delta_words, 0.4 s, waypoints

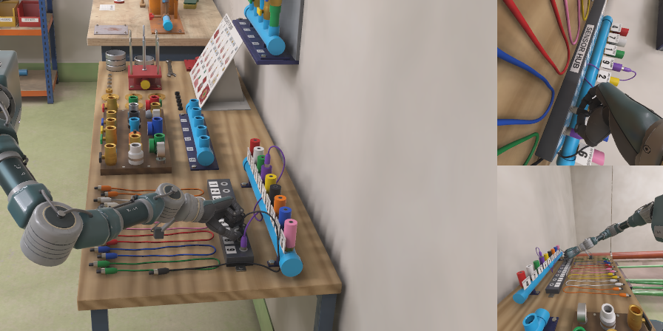R 33 872 1380, 82 51 -27, 32 -1 95, 1, tips 15 37 105, 18 60 109, 6 45 62, -10 44 56, -22 42 51. Base. Camera 915, 2 44 90, 100 -5 0

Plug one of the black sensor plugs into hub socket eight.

R up 1 away 1 tipaway 0 open 2t500498500i500501500m500499500r500500500l500500500 B500500500
